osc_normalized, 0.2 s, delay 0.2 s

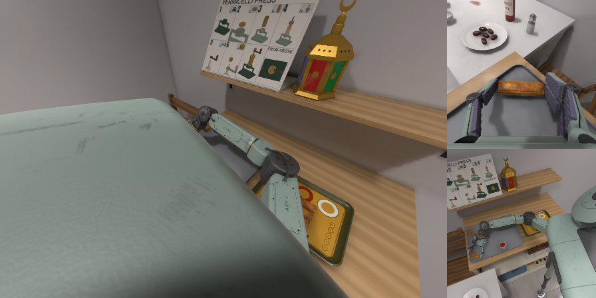R 292 689 32, -62 42 -66, 48 87 9, 87. Base. Head 58 42. Camera 200 70 516, 39 63 -67, 85 -53 0

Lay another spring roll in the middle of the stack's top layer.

[0.000, 0.000, 0.000, 0.000, 0.000, 0.000, -0.38, 0.000, 0.000, 0.000, 0.000, 0.000]
